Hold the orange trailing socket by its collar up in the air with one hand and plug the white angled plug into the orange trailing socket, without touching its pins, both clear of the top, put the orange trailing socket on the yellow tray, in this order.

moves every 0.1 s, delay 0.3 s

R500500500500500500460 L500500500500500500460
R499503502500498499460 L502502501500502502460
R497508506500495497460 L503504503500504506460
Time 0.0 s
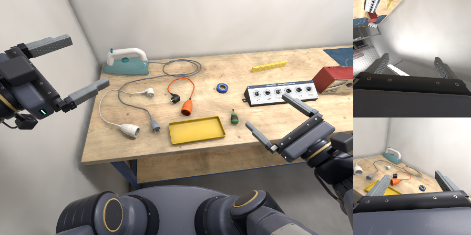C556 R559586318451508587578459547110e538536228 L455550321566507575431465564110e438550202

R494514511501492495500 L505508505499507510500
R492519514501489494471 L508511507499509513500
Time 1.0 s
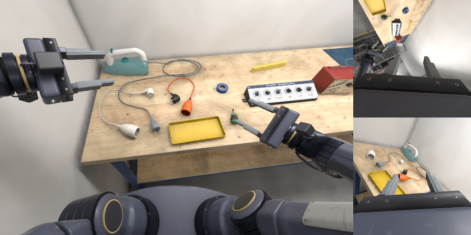C556 R551602330428516567549444566066e568533244 L461560327576536554469447579056e430542217

R488520515503488491500 L506518514498512515500
R488519515503488491500 L505519515498512515500
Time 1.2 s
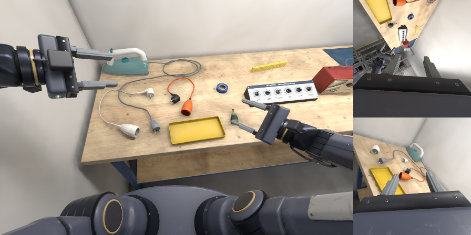C556 R549607333423520561539440570066e575534250 L462564330576545548481445581056e428540223

R488519516504488490500 L505520516499512515500
R488519516504489490500 L505520517499511515500
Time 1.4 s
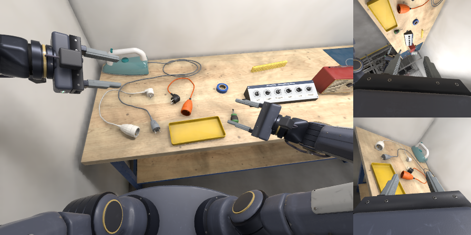C556 R547611336419524554529436571066e580536256 L463568333574554541494445583056e426538229

R488518515504489490500 L504520517499511515500
R488517515504489490500 L503520517499511515500
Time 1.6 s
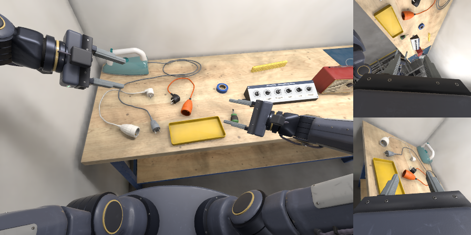C556 R544616340416528547517433572066e585538261 L464572336571562533508446584056e424536237

R488516515504490490500 L504521519498511514500
R487516515505490489500 L504522521498512514500
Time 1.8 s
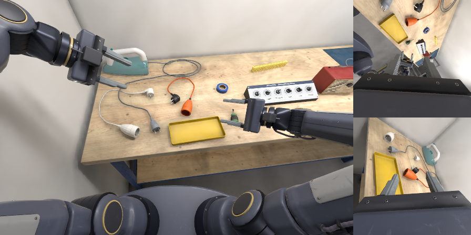C556 R541620343415533541507430571066e588540267 L466577340566570527521449583056e422535244

R487516515505490489500 L503524522499512515500
R487514515505490489500 L502523521499512514500
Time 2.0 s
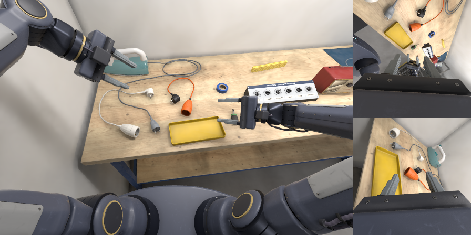C556 R539623346414538535496427568066e590542272 L466581344560577521533452581056e421535252

R487513514505490488500 L502524522499512514500
R486513514505491488500 L502525525499512514500
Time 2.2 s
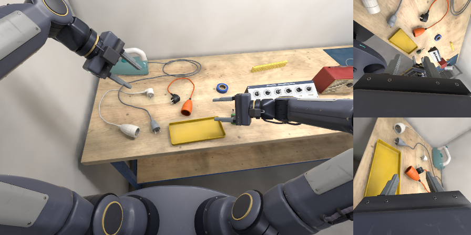C556 R536627350415544530484425565066e591544277 L467586349553584514545458579056e421536262

R486513514505491488500 L501526526499512515500
R487512515506492487500 L501526527499512514500
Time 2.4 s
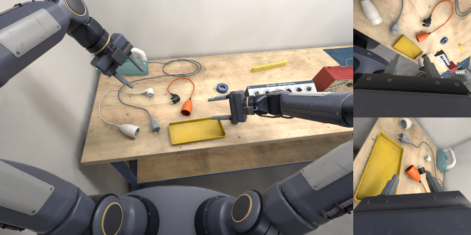C556 R533630353417550525474425561066e592546282 L467591354545589509557464574056e421537271

R487510514506492486500 L501527529499512514500
R486509512505492486500 L500528530499512514500
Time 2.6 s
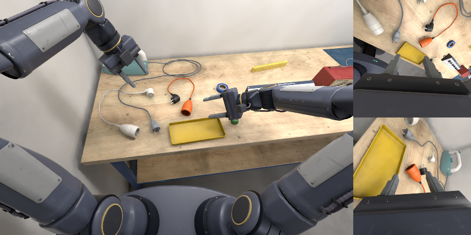C556 R530633356420556521463426556066e591547286 L468597359536593504566471569056e423539280

R486508512505492485500 L499529531499513514500
R487506511506493484500 L499530531499513514500
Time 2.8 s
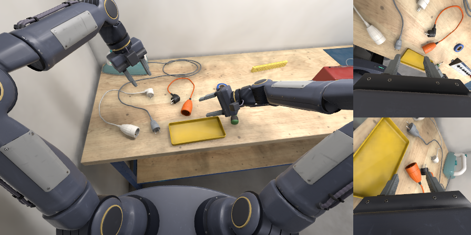C556 R527636360424563519453427550066e589548290 L468603365526596500575479563056e425541289

R487504510506494483500 L499531532499513514500
R488502508505494483500 L498531533500512513500
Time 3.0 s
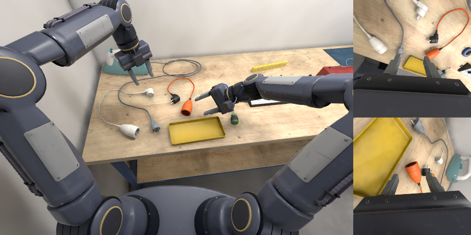C556 R524638362430569517442431544066e585548293 L468609372516599497582488556056e430545298

R489500506504495482500 L497531533500512512500
R490498504504496482500 L496531532500512512500
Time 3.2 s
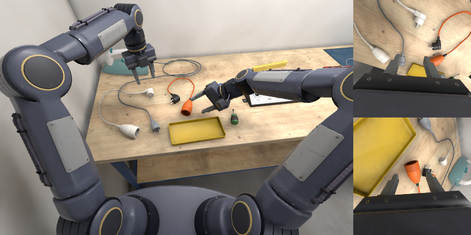C556 R522639365438577517432437538066e581547295 L468616379505600494588498548056e435550307

R491496501503497482500 L495530530500512512500
R493494498502498481500 L494530528501512511500
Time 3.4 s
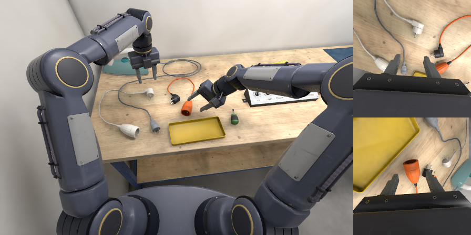C556 R519640367447583517423445532066e576546297 L467622386496600494592506540056e440556315

R495497498502499485500 L496528523501510508500
R496505500501499491500 L497524516501505504500
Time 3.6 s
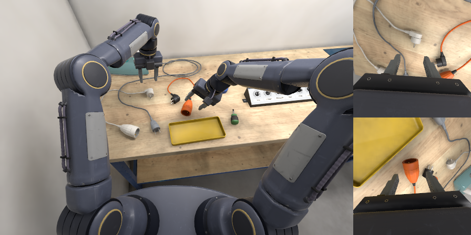C556 R517639368458589518416454529066e569544297 L466629393487599494594515531056e446563322

R498508500500500496500 L499515508501502501500
L499506503
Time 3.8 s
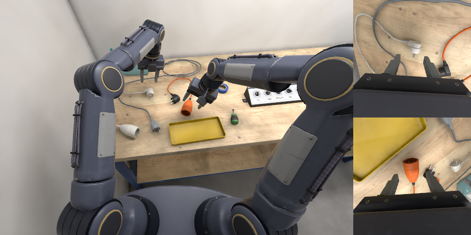C556 R516638367470594519410466527066e562542295 L465635399478598495595522523056e451570327

hold
L500499498
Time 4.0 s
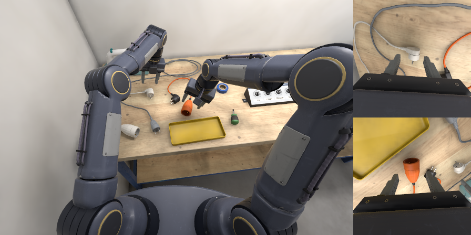C556 R515640368475595519408470526066e559541296 L465640402476597496595524520056e454576330

R500500499
hold
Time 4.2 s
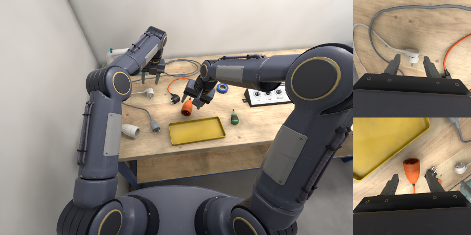C556 R515640368475595519408471527066e558542296 L465641403476597496595524520056e454577330

hold
hold
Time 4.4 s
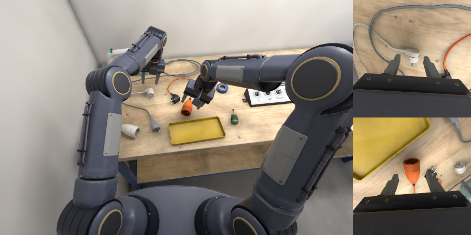C556 R515640368475595519408471527066e558542296 L465641403476597497595524520056e454577330

R500499498 L500499498
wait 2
R499501499 L499501498499500500500
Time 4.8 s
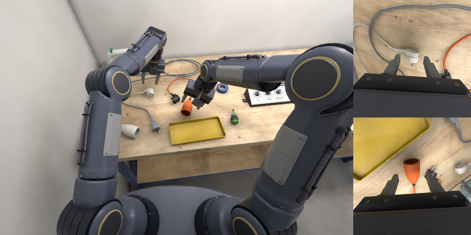C556 R515641368475595519408471527066e558542296 L465641403476597497595524520056e454577330

R496512501 L496512498495501499500
R493523503501499499500 L493524498492501498500
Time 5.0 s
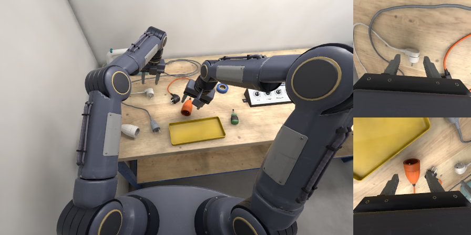C556 R515641367475595519408471527066e558542296 L465641402476597497595524520056e454577330

R492527504 L493528498494501498500
R493524503 L494525497
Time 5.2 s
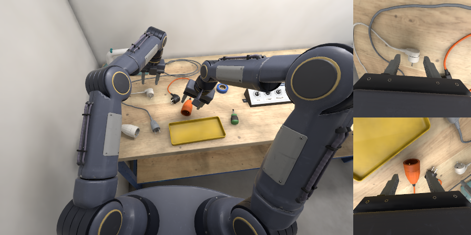C556 R515641368475595519408471527066e558542297 L465642402477597495595524519056e454577330

R495516501 L496516497500500500500
R497511500 L497512497
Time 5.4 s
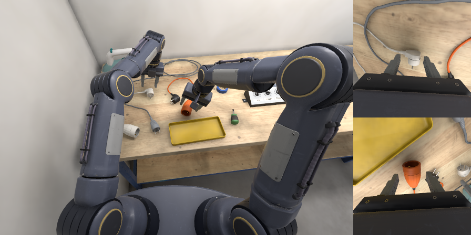C556 R513647368476595520408471526066e556543299 L463648402478597489596523517056e454582332

R498507500 L498507498
R499503500 L499504498
